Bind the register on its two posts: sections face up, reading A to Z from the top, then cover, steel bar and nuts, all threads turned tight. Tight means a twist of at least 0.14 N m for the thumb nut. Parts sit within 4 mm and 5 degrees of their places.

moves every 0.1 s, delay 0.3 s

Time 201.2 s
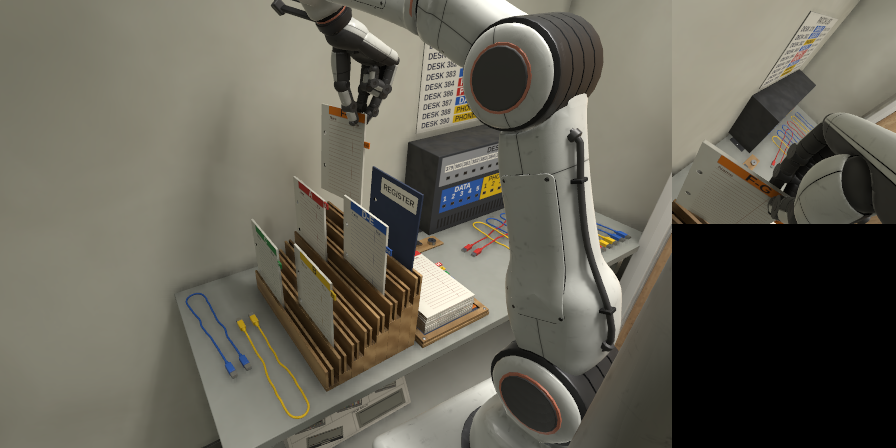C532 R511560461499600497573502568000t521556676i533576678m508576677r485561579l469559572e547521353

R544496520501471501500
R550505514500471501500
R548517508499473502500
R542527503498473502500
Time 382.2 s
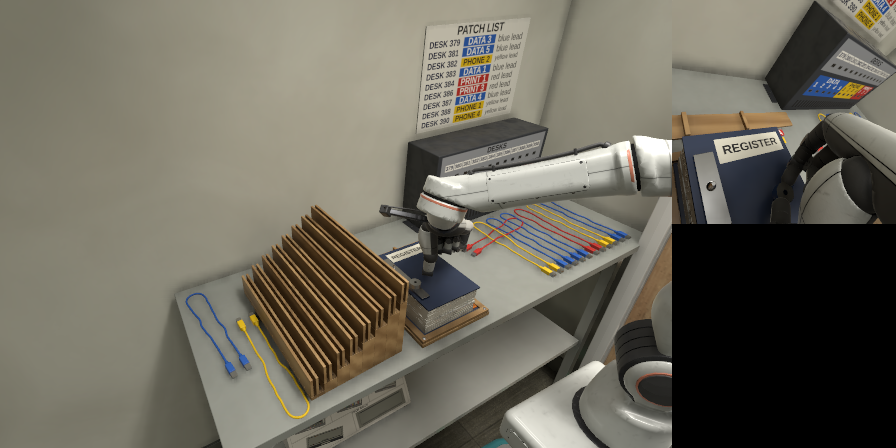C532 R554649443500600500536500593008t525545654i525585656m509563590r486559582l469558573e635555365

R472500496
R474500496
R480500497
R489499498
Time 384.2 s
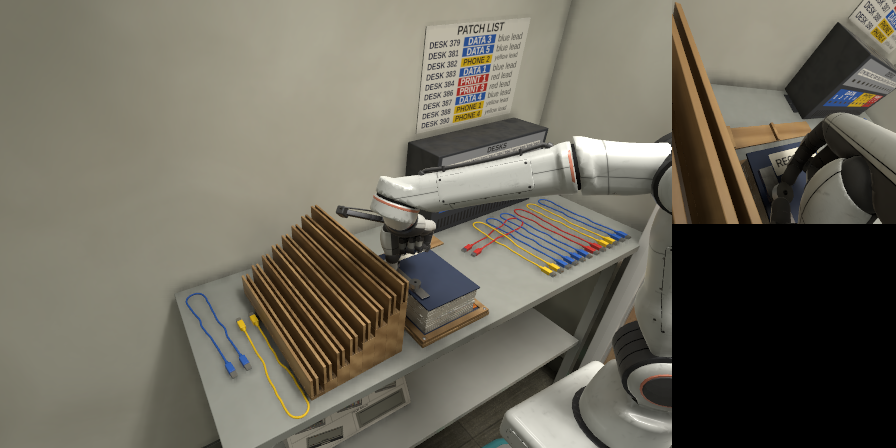C532 R533650442501600500536500593008t525545654i525585656m509564589r486560580l469560572e618557372

hold
R501499501
R502499501
hold
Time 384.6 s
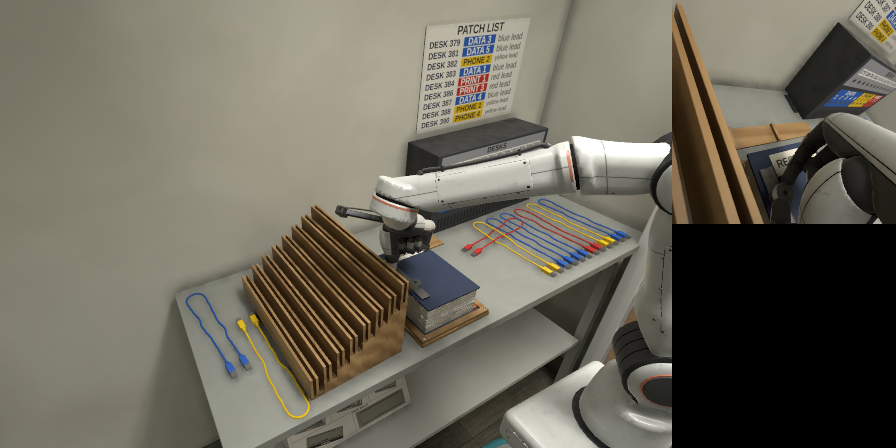C532 R532650442501600500536500593008t525545654i525585656m509564589r486560580l469560572e617557372

R502499500
R503499499
hold
R501499499
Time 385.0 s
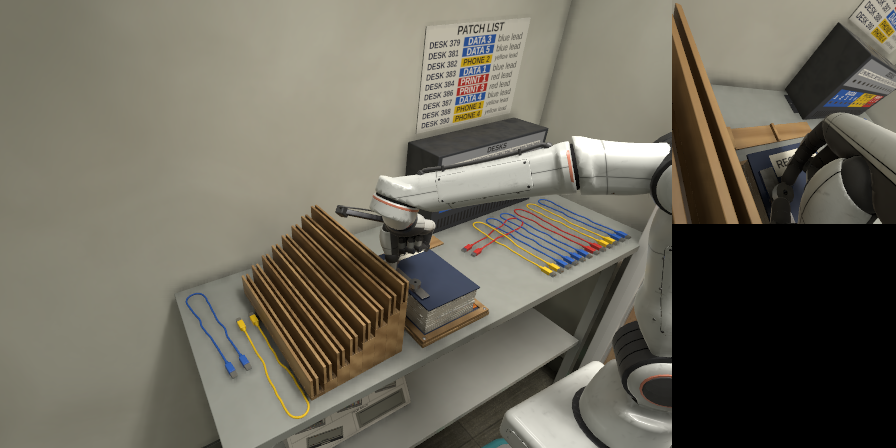C532 R533650442501600500536500593008t525545654i525585656m509564589r486560580l469560572e617557372

R500499500
R500500500
hold
R501500500
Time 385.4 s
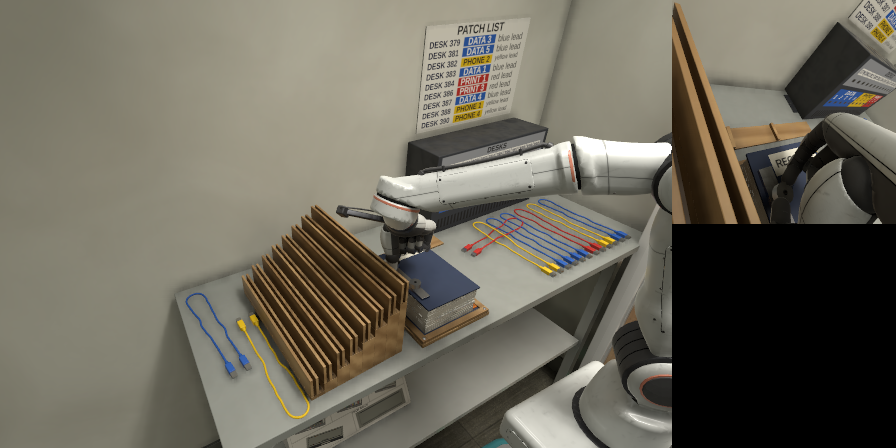C532 R533650442501600500536500593008t525545654i525585656m509564589r486560580l469560572e618557372

hold
hold
R501501500
hold
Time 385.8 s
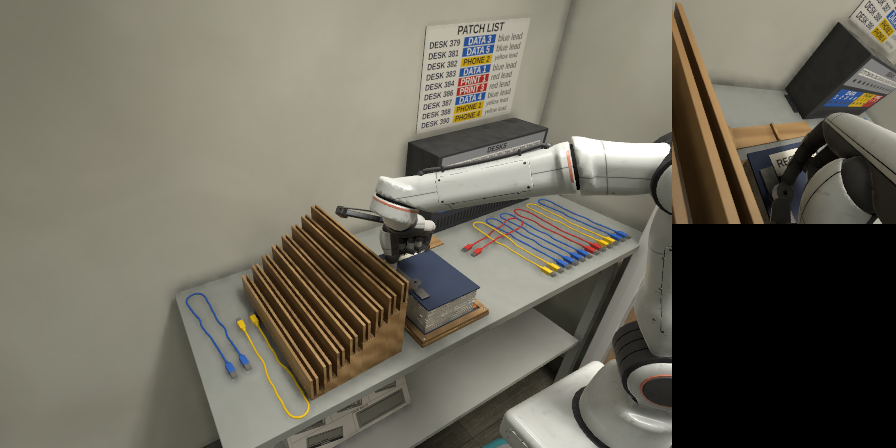C532 R533650442501600500536500593008t525545654i525585656m509564589r486560580l469560572e617557372

R501501500
hold
hold
hold
Rt501507498i501494498r500501499
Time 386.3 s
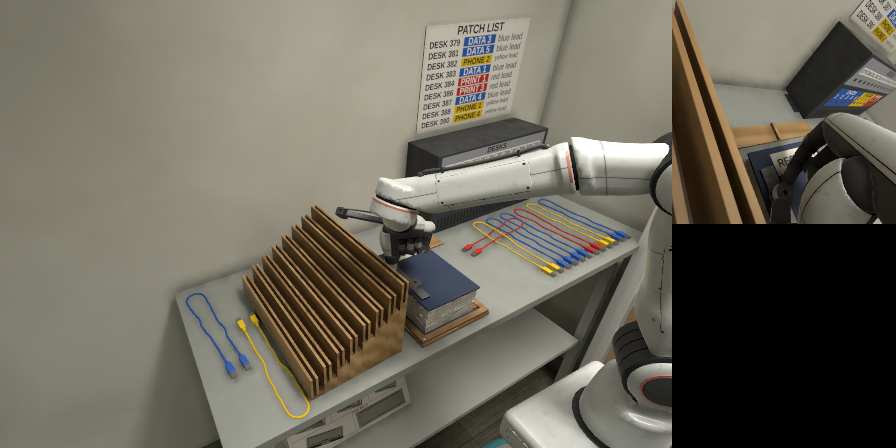C532 R533651442501600500536500593008t525545654i525585656m509564589r486560580l469560572e617557372

Rt500502499i500498499
Rt500499500i500501500r500499500
Rt500499500r500499500
Rt500498500i500501500
Rt500498500i500502500
Rt500495500i499506499m500499502r500500502l500499502
Rt500497500m500499508r500499502
Rm500499508r500498508l501497507
Rm500500509r500498506l502496506
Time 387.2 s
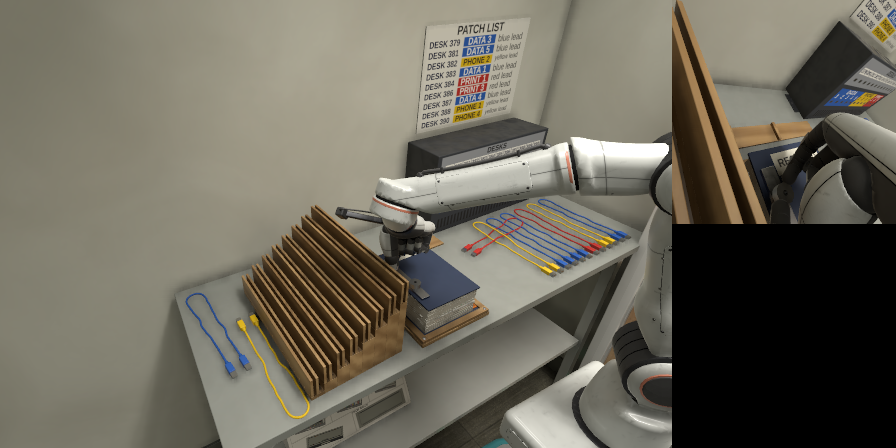C532 R532651442500600500536500593012t524543654i525588657m509564589r486560580l469560572e617557372

Rm500499508l501498507
Rm500499506r500500503l501500505
Rm500500503r500500503
Rm500500502r500500503l500500502
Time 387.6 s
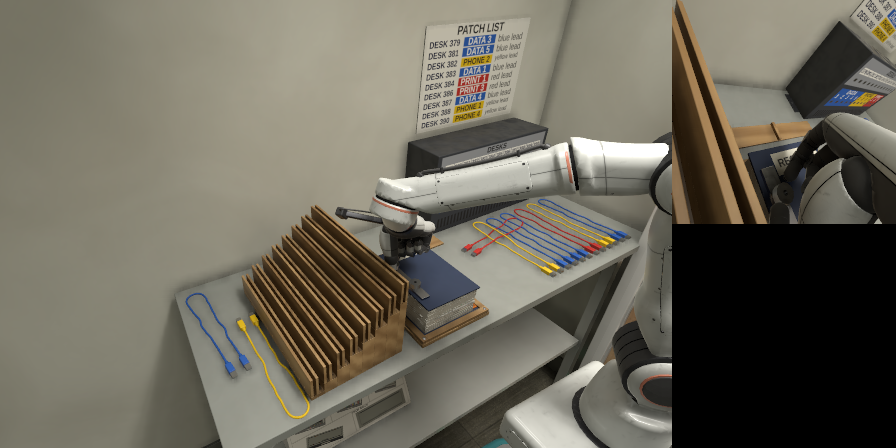C532 R532651442501600500536500593017t524540654i524593656m509563598r486558587l469556579e617558372

Rr500500503
R502498500r500500503
R502493500
R502487500
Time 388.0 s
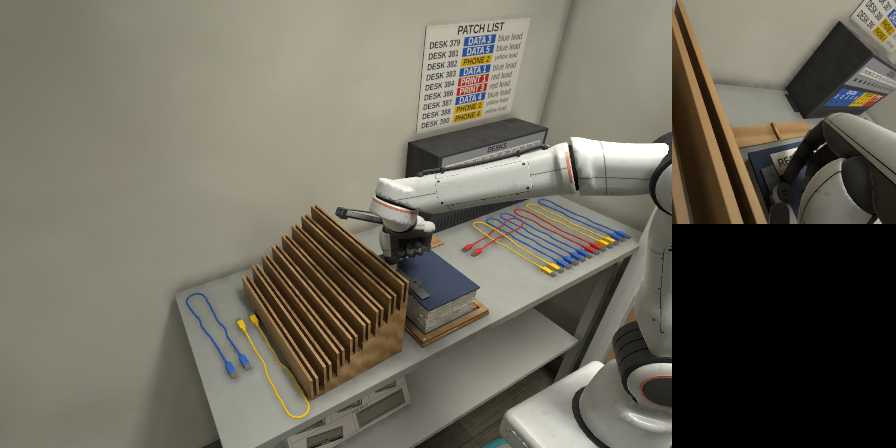C532 R532651442501600500536500593017t524540654i524594656m509562605r486557591l469556584e617558372

R507481503
R512478506
R514481507
R512486506
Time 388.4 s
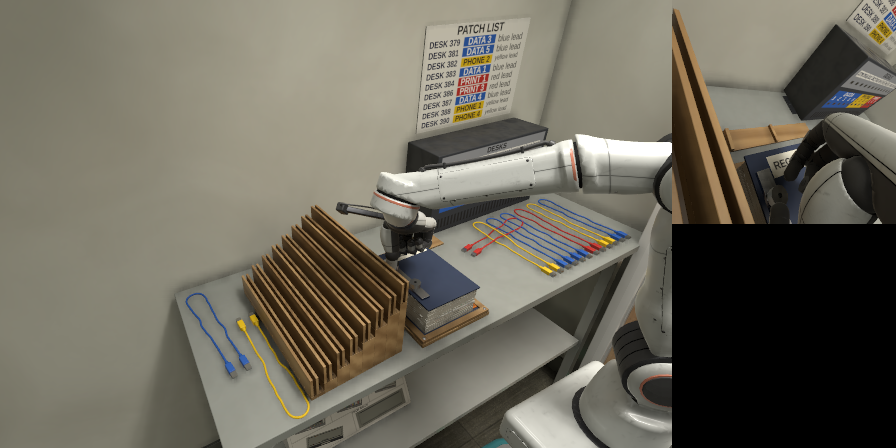C532 R533647442501600500536500593017t524540654i524594656m509561605r486557593l469555584e618557372

R507493503
hold
R501499500
hold
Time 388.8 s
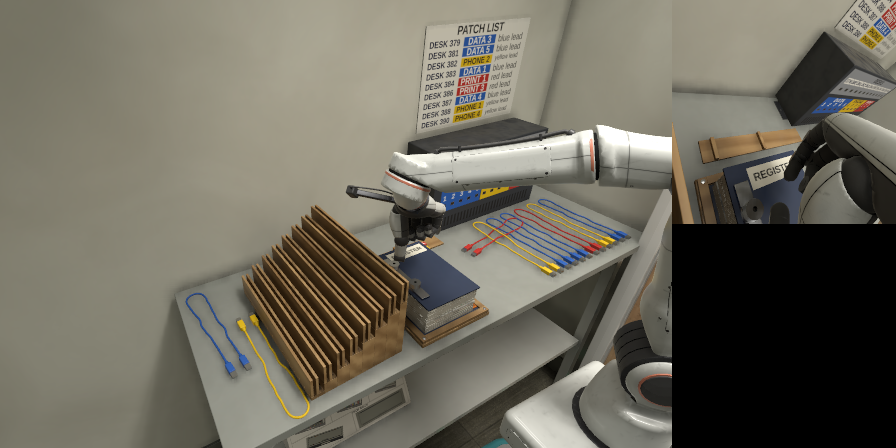C532 R538640445500600500535500593017t524540654i524594656m509562605r486557593l469555584e623556370

Ri500500501
Rt500497505i500505508m500500506
Rt500482518i499521519m498505530
Rt499462522i501539520m497535560
Rt499457513i510544509m498567559
Rt498467502i506526501m502577535
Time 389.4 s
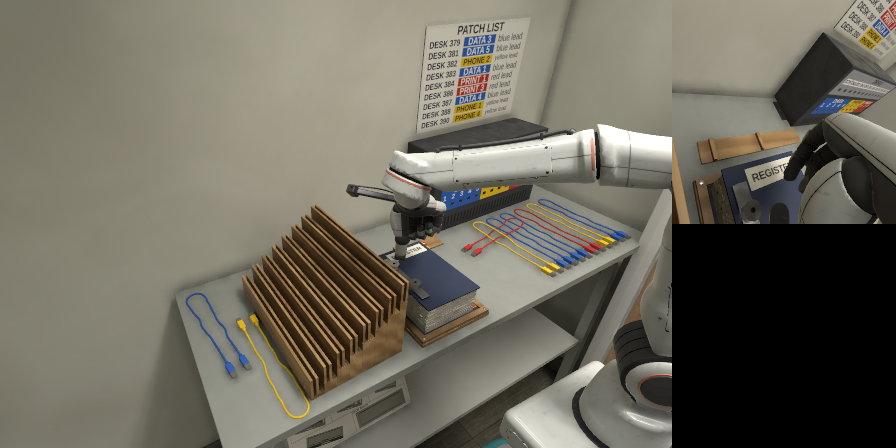C532 R538640445501600500536500593018t524539656i524596659m509561607r486557593l469555584e623556371

Ri507511498m502543511
Rt499492498i503503499m502522500
hold
hold
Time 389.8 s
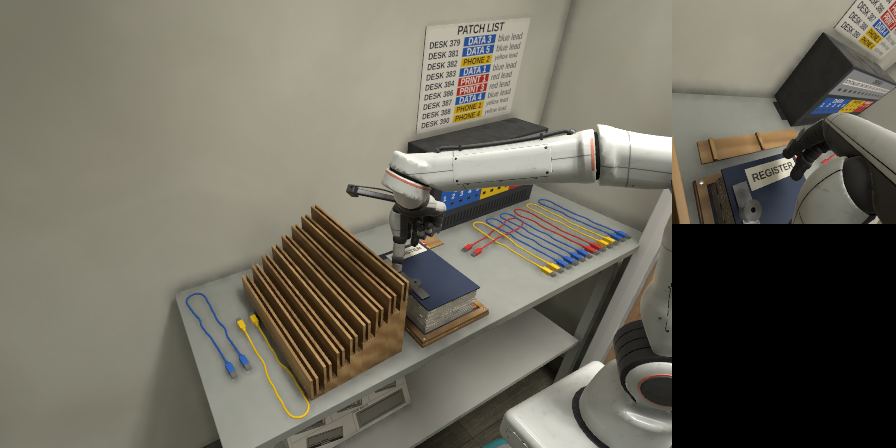C532 R538640445501600500536500593123t523492677i531645678m507627677r486557593l469555584e623556371

hold
hold
hold
hold
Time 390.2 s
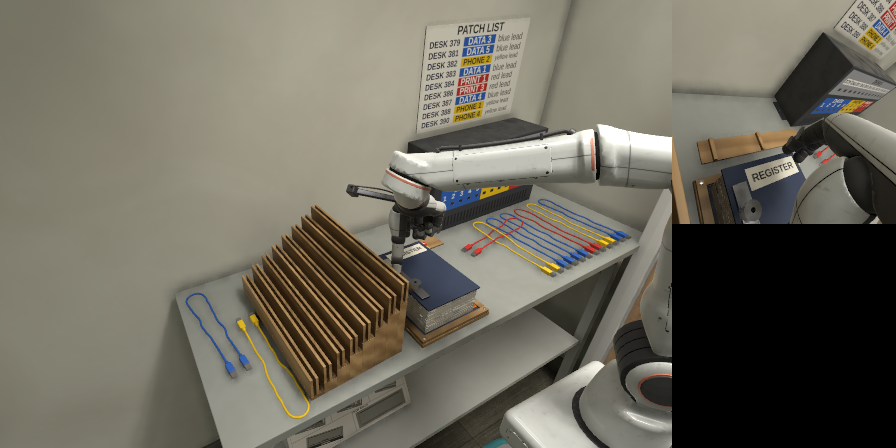C532 R538640445501600500536500593136t522484675i534648677m509648677r486557593l469555584e623556371

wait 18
R500496505500494500500t500509501i500492501m500496500
R500492511500488500500t500515501i500487501m500490500
R499487517500480500500t500516501i500485500m500487500
R498486520500474501500t499514500i500487500m500487500
R498486519500472501500t499514500i500487500m500487500
R499488515500471501500t500514500i500486500m500487500
